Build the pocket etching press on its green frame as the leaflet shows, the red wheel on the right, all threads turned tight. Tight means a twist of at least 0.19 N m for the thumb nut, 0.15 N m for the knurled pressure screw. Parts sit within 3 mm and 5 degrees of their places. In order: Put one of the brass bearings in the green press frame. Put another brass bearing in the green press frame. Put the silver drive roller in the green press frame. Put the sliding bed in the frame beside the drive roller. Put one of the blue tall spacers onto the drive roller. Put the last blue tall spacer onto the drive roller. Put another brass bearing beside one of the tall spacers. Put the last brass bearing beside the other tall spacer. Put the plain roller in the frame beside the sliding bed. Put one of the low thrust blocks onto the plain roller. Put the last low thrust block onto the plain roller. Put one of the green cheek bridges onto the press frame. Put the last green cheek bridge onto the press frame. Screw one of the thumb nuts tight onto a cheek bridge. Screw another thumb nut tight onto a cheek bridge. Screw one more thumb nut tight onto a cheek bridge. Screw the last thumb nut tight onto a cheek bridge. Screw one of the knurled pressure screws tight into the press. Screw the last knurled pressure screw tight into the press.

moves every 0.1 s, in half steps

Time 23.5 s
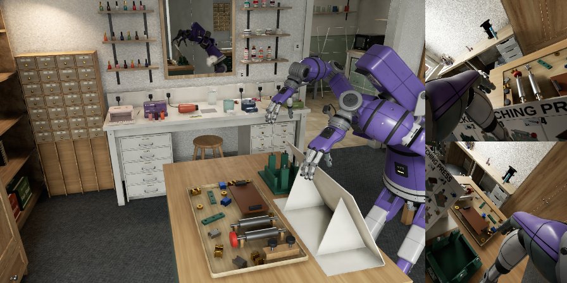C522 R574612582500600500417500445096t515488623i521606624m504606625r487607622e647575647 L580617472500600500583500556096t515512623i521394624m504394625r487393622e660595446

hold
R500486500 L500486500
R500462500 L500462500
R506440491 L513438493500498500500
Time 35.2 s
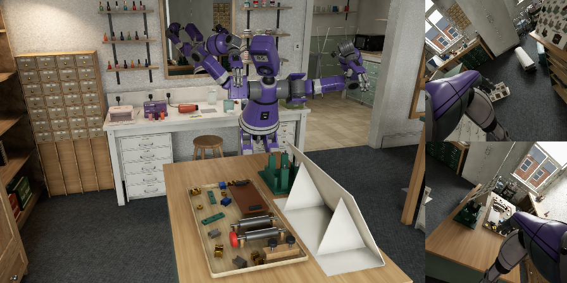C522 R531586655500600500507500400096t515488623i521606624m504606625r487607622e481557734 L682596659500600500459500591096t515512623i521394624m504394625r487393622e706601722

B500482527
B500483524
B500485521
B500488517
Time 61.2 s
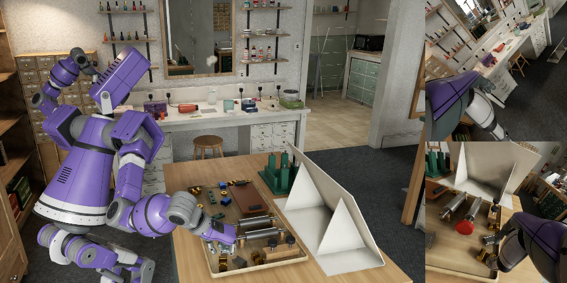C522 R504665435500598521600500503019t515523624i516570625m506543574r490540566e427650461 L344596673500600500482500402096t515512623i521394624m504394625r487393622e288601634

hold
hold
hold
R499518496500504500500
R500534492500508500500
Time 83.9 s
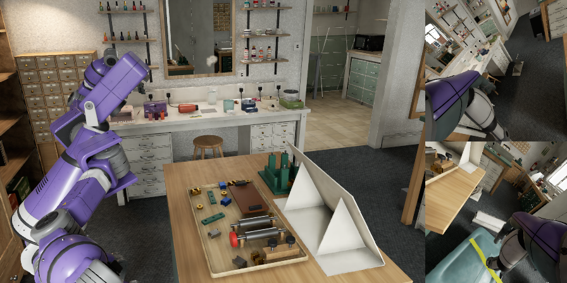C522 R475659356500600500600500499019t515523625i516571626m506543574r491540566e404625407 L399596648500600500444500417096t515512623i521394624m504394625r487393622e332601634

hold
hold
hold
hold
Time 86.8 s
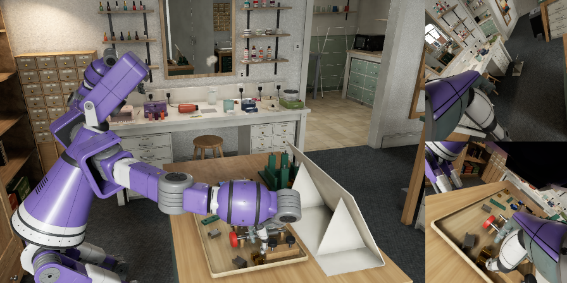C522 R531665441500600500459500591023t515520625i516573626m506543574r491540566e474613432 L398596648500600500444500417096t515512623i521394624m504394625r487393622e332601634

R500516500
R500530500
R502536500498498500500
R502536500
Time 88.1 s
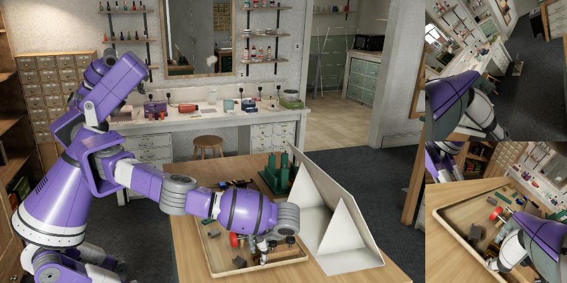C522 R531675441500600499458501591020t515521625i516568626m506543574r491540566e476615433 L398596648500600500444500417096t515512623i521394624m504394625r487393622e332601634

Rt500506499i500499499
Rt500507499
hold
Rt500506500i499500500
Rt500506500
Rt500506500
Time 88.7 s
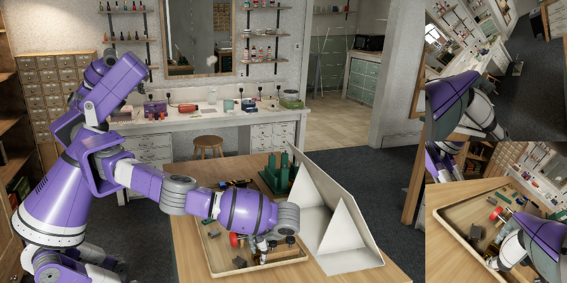C522 R531675441500600499458501591018t515524625i515568625m506543574r491540566e476615433 L398596648500600500444500417096t515512623i521394624m504394625r487393622e332601634

Rt500508499
hold
Rt500509499
hold
Rt500503499i500499500
Rt502519494i503483495m500500499r499500499
Rt504535486i506468487m500500497r499500497
Rt506545478i508460479m500500497
Rm500500497r500500497
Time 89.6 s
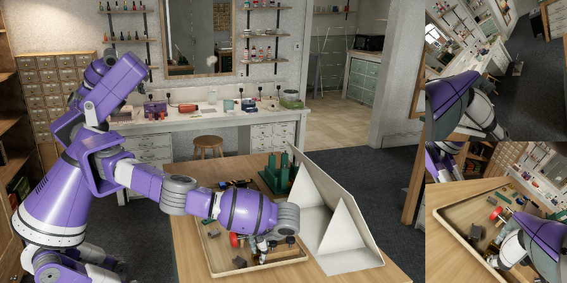C522 R531675441500600499458501591012t515528624i515566625m507543571r490541563e476615433 L398596648500600500444500417096t515512623i521394624m504394625r487393622e332601634

Rt505543479m500500497r500500497
Rm500500497
Rm500500497r500501497
hold
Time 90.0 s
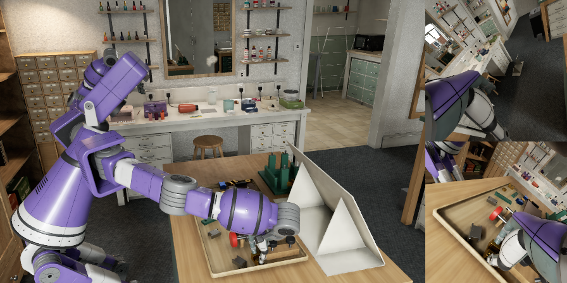C522 R531675441500600499458501591012t515528624i515566625m507544567r490541560e476615433 L398596648500600500444500417096t515512623i521394624m504394625r487393622e332601634

Rm500500497r500501497
R498492502
R498470502
R489448494502504500500i508460479m500501498r500501498
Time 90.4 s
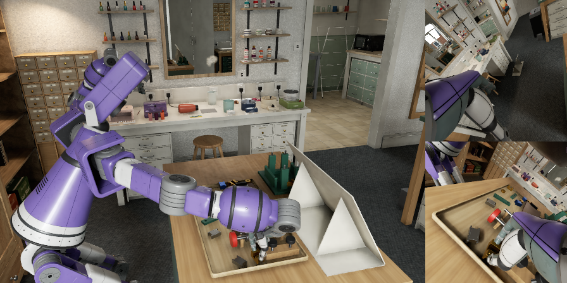C522 R531671441500600499458501591012t515528624i515566625m507544565r490542557e475615433 L399596648500600500444500417096t515512623i521394624m504394625r487393622e332601634

R468436484502512500500
R441450479500522500500
R415480484500530502500e387546417 Le498500500
R405502505500536502500
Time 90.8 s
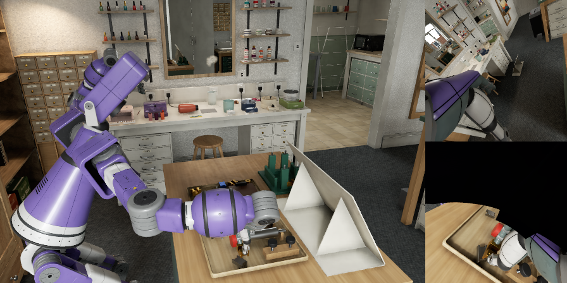C522 R517663438500600499476501597012t515528624i515566625m507545563r490543556e458618418 L398596648500600500444500417096t515512623i521394624m504394625r487393622e332601634

R411512536502536500500
R430518547502530500500
R455530540502520502500
R480536522502510502500
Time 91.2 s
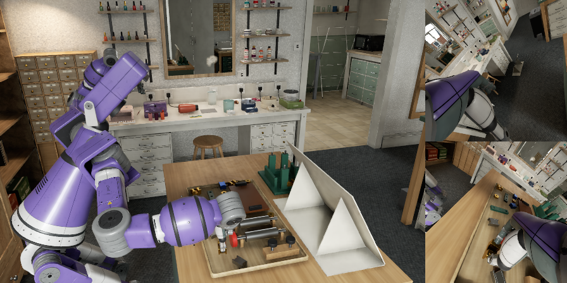C522 R504668446501600499494501600012t515528624i515566625m507545563r490543556e438627410 L398596648500600500444500417096t515512623i521394624m504394625r487393622e332601634

R494536509e487512498
R498532502e496510501
R500528500e502506502
R500520500
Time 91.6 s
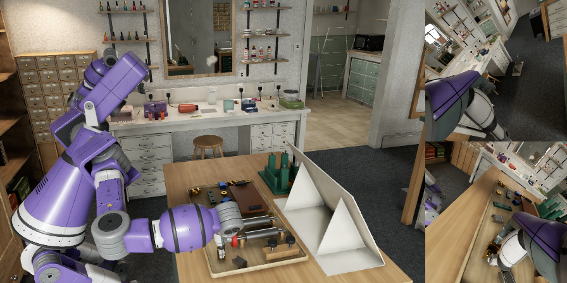C522 R504675447500600500495500600012t515528624i515566625m507545563r490543556e437629410 L398596648500600500444500417096t515512623i521394624m504394625r487393622e332601634

R500508500
hold
hold
Rt504533486i505468486
R500502500t501512497i501489497
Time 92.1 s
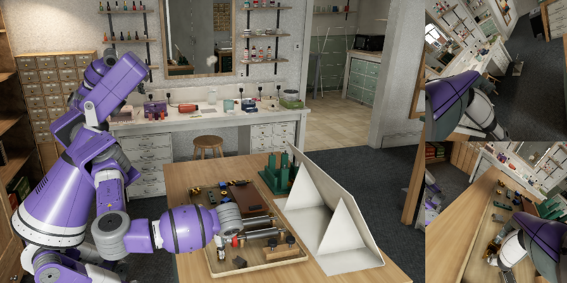C522 R504675447501600500495500600013t515528624i517566625m507545563r490543556e437629410 L398596648500600500444500417096t515512623i521394624m504394625r487393622e332601634

R500500500t500499500i499500500
Rt500499500i499501500
R500500500t500499500i500501500
Rt500499500i500502500
Rt500494500i500505500m500500502r500499502
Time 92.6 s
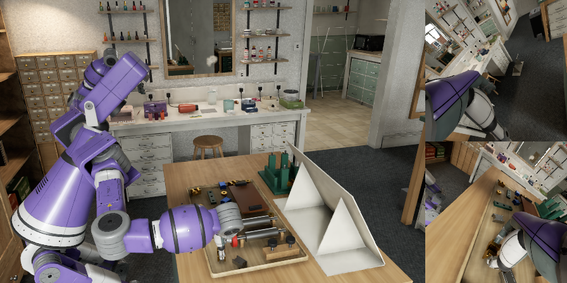C522 R504675447500600500495500600017t515525624i515569625m507545563r490543556e437629410 L398596648500600500444500417096t515512623i521394624m504394625r487393622e332601634

Rt500492500i500507500m500499506r500499505
Rt500495500i500504500m500498507r500499505
R500496500t500502500i500497500m499500509r500498508
R500474500t501510499i501492499m500500505r500499505
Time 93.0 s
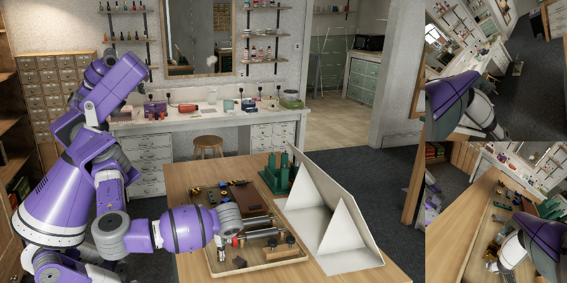C522 R504675447500600500495500600025t515519624i515575625m507543570r490541561e437629410 L398596648500600500444500417096t515512623i521394624m504394625r487393622e332601634

R500452500500502502500t500503500i500499500m500501503r500499504
R500444500503518504500t500505499i500496499
R500450498503534504500t500498500i499500500
R501466494503548505500e468512494
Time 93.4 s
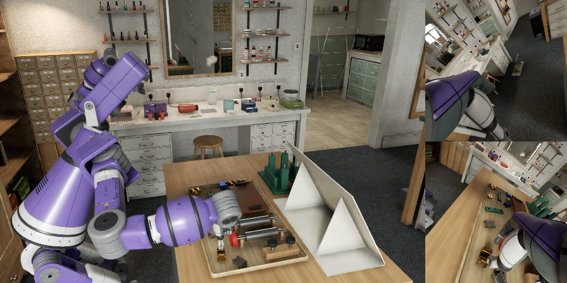C522 R504664447499600501508499600016t515526624i515569625m506544574r490540566e435628409 L399596648500600500444500417096t515512623i521394624m504394625r487393622e332601634

R501484494506556507500i500501501
R501494494507558507500
R501498494507558507500
R501498496505558505500e456510497
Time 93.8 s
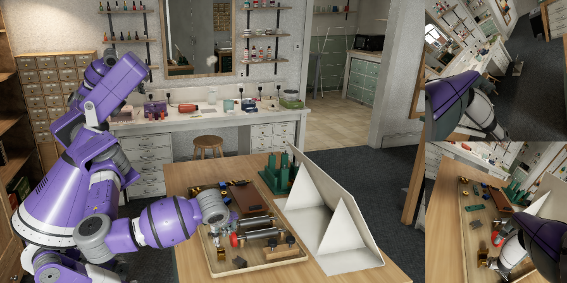C522 R504662446495600506544497590019t515524624i515571626m506544574r490540566e426630408 L399596648500600500444500417096t515512623i521394624m504394625r487393622e332601634

R499500496505560505500
R501500494507560505500
R499500494507558507500e461498498
R499502494506558507500
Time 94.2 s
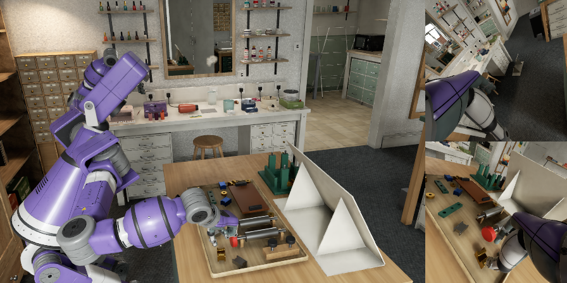C522 R504662444495599513582496557019t515524624i515570626m506544574r490540566e417630407 L398596648500600500444500417096t515512623i521394624m504394625r487393622e332601634

R499504496505558505500e465494499
R499504496505556505500
R499508496505552505500e480494500
R499512496505540505500e486502501
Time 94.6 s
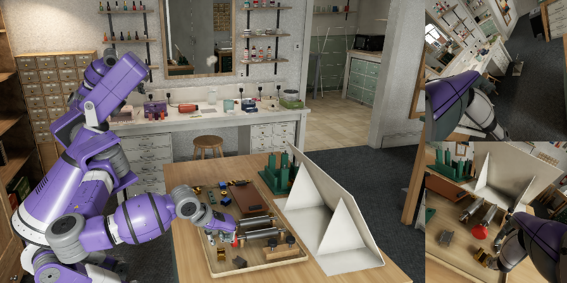C522 R504663444498598518598499518019t515524624i515570626m506544574r490540566e411628407 L398596648500600500444500417096t515512623i521394624m504394625r487393622e332601634

R502516498505528503500
R500512498502514502500
R500504500
hold
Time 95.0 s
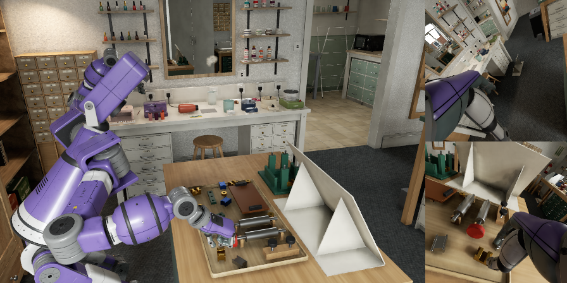C522 R504665443499598521600500505019t515524624i515570626m506544574r490540566e410629407 L398596648500600500444500417096t515512623i521394624m504394625r487393622e332601634

hold
R500516500
R500532500
R500538498
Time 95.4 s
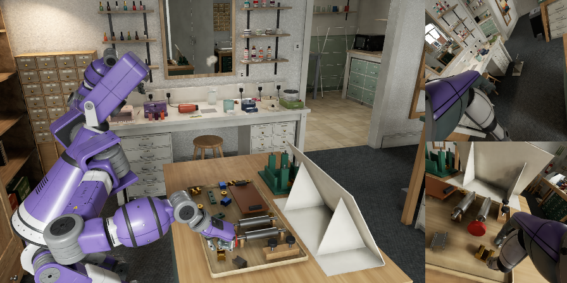C522 R504670443499598521600500505019t515524624i515570626m506544574r490540566e410629407 L398596648500600500444500417096t515512623i521394624m504394625r487393622e332601634

R500538498
R500534500e496512503
R500528500
R500516500
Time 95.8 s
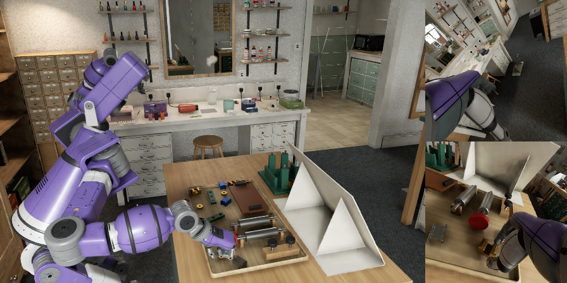C522 R504676443499598521600500505019t515524624i515570626m506544574r490540566e409631408 L398596648500600500444500417096t515512623i521394624m504394625r487393622e332601634

hold
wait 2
Rt500504501i500494500
hold
Rt500505500i500494500
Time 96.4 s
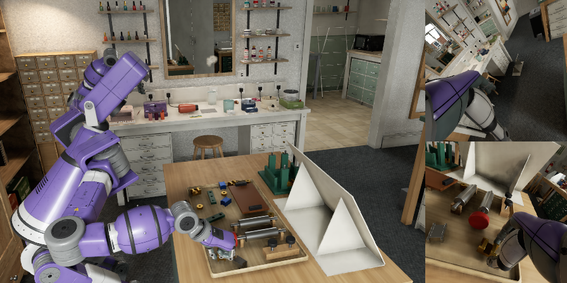C522 R504676443499598521600500505015t515525625i515567626m506544574r490540566e409631408 L398596648500600500444500417096t515512623i521394624m504394625r487393622e332601634

Rt500506500i500494500
Rt500502499i500497499
Rt502518495i503482494m500500499r500501498
Rt503533486i506468485m500500497r500500497
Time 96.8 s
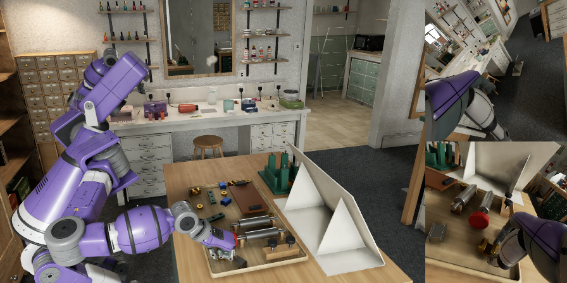C522 R504676443499598521600500505011t515528625i515564626m506544574r490540566e409631408 L398596648500600500444500417096t515512623i521394624m504394625r487393622e332601634

Rt505543478i508459477
Rm500500497r500500497
Ri509459476m500500497r500500497
Rm500500497
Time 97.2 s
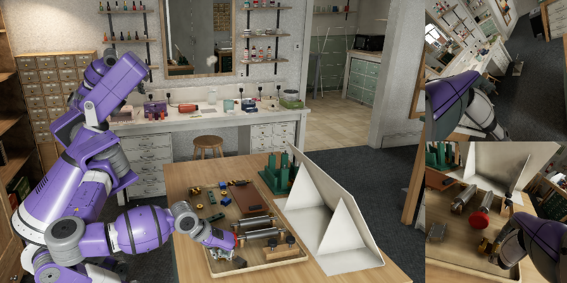C522 R504677443499598521600500505008t515531624i515564625m507544569r490540561e409631408 L398596648500600500444500417096t515512623i521394624m504394625r487393622e332601634

Rm500500497r500501497
hold
R500488500t506540479m500500497r500501497
R500468500
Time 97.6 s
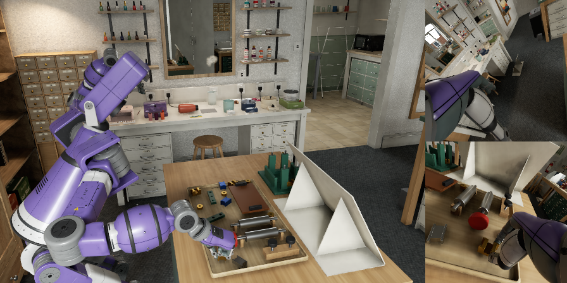C522 R504676443499598521600500505008t515531624i515564626m507544567r490541558e409631408 L399596648500600500444500417096t515512623i521394624m504394625r487393622e332601634

R500446502i509457475m500500497r500501498e504492497
R500428502e507488496
R500428502e509484496
R500444500m500501499r500501499e507486496
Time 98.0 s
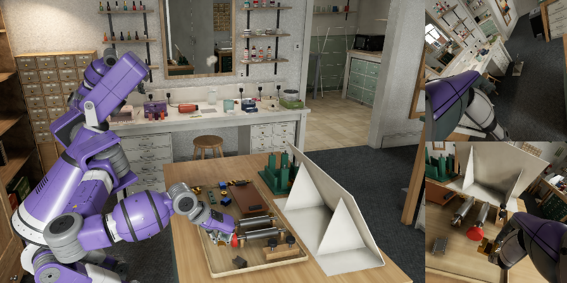C522 R504661444499598521600500505008t515531624i515564626m507544564r490542556e410628407 L398596648500600500444500417096t515512623i521394624m504394625r487393622e332601634

R500468500
R500486500
R500496500
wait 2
B501501501
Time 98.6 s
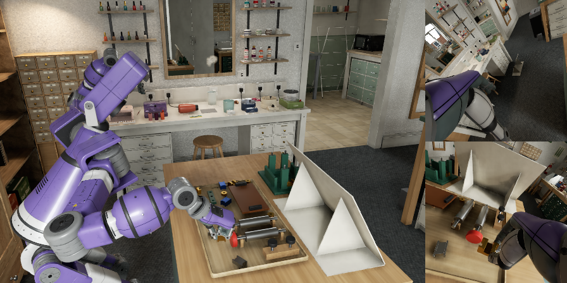C522 R504658443499598521600500505009t515531624i515564626m507545563r490543556e411627407 L398596648500600500444500417096t515512623i521394624m504394625r487393622e332601634

B504505503
B508511506
B512517509
B515521512
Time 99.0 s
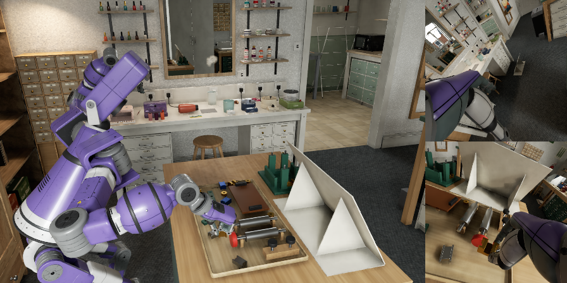C522 R505658451498598521600500507009t515531624i515564626m507545563r490543556e413627412 L396596653500600500445500417096t515512623i521394624m504394625r487393622e330601639

B518526515
B521530517
B523532519
B525534520
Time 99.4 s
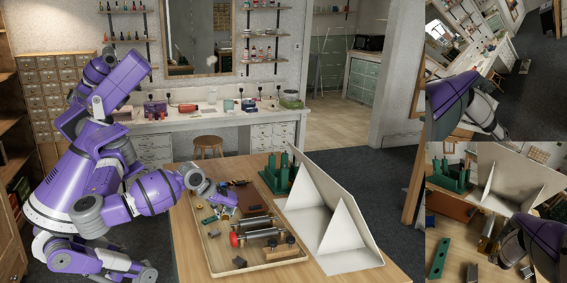C522 R508658473497598521599500512009t515531624i515564626m507545563r490543556e418627430 L389596669500600500449500414096t515512623i521394624m504394625r487393622e323601651

B526536521
B526537521
B526537521
B525535520
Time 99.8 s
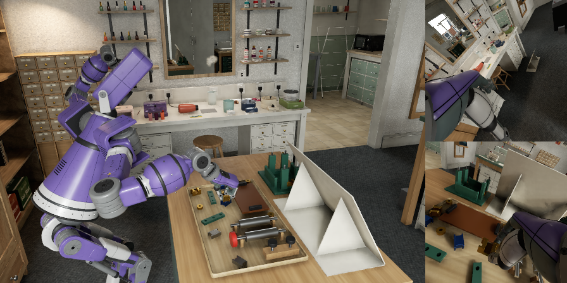C522 R509658502496598520598500518009t515531624i515564626m507545563r490543556e423627453 L378596690500600500455500411096t515512623i521394624m504394625r487393622e314601668

B523533519
B520529517
B519526516
B516522513
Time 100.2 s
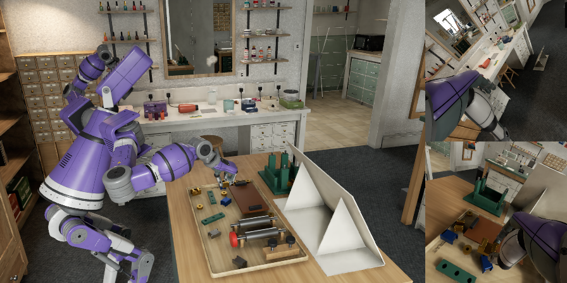C522 R510658525495598520597500524009t515531624i515564626m507545563r490543556e425627472 L369596706500600500460500408096t515512623i521394624m504394625r487393622e306601681

B512517510
B508512507
B505506504
hold
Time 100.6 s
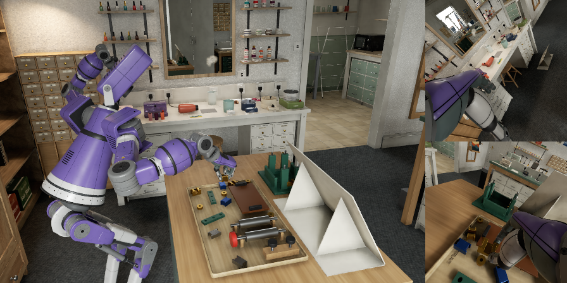C522 R509658535495598520597500526009t515531624i515564626m507545563r490543556e426627480 L364596713500600500462500408096t515512623i521394624m504394625r487393622e302601686

hold
hold
hold
hold
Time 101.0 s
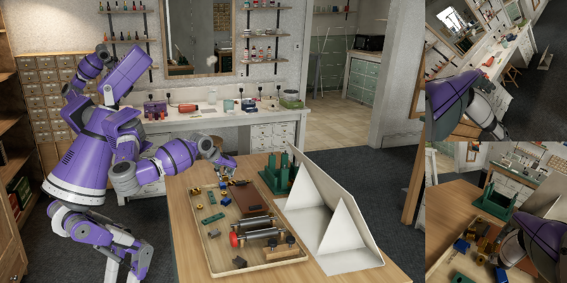C522 R510658535495598520597500526009t515531624i515564626m507545563r490543556e426627480 L364596713500600500462500408096t515512623i521394624m504394625r487393622e302601686

hold
hold
hold
R517492515500514500500
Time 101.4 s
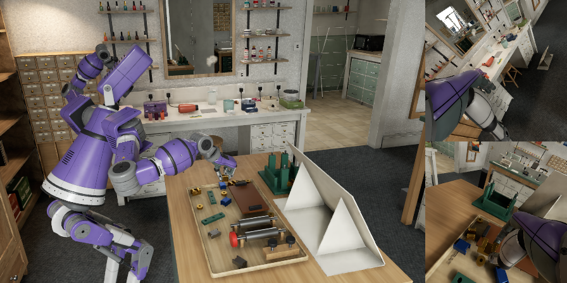C522 R510658535495598520597500524009t515531624i515564626m507545563r490543556e426627480 L364596713500600500462500408096t515512623i521394624m504394625r487393622e302601686

R537486529502528500500
R556480544502542500500t506539480i509457475e575480516
R568476554502554500500e600478529
R571472559502558500500e610474539
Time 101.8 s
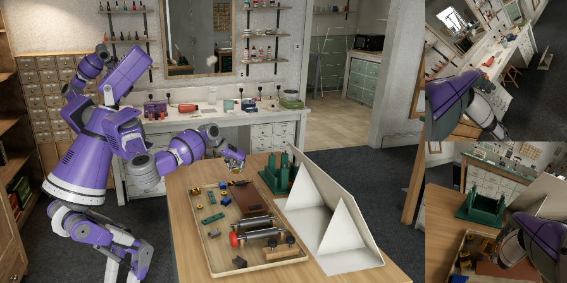C522 R523653545502597522600500491009t515531624i515564626m507545563r490543556e442623483 L364596713500600500462500408096t515512623i521394624m504394625r487393622e302601686

R573472561502560500500e617470554
R576472562502562500500e621468572
R576472562500560498500e615470585
R576472562500560498500
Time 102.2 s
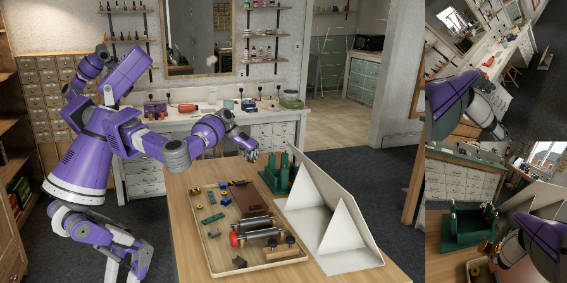C522 R540647558512597520585501448009t515531624i515564625m507545563r490543556e467616497 L364596713500600500462500408096t515512623i521394624m504394625r487393622e302601686

R574472563502560498500
R574474563502560498500
R576478562500560498500
R573482561500558498500e559474641
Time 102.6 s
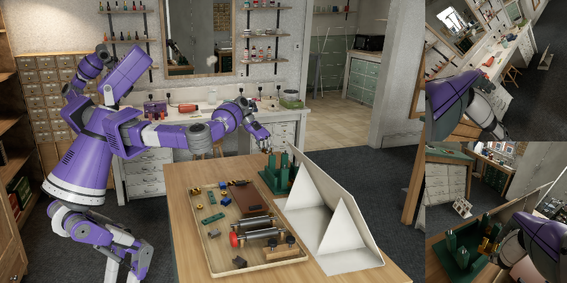C522 R556642571520597514555501416009t515531624i515564625m507545563r490543556e486610523 L364596713500600500462500408096t515512623i521394624m504394625r487393622e302601686

R573488561500558498500e545474652
R564506554500552498500e530484647
R550528545500542498500e515500634
R529540525499524496500e506510578
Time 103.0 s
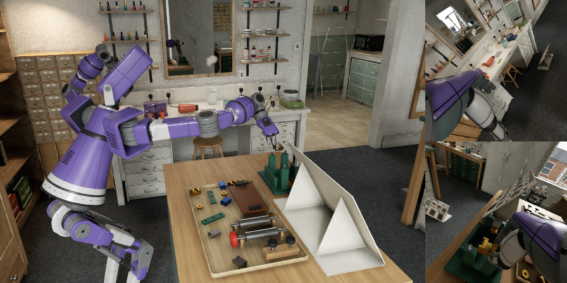C522 R569645582524597507523501403009t515531624i515564625m507545563r490543556e493607554 L364596713500600500462500408096t515512623i521394624m504394625r487393622e302601686

R510542508
R502528498500502498500
hold
hold
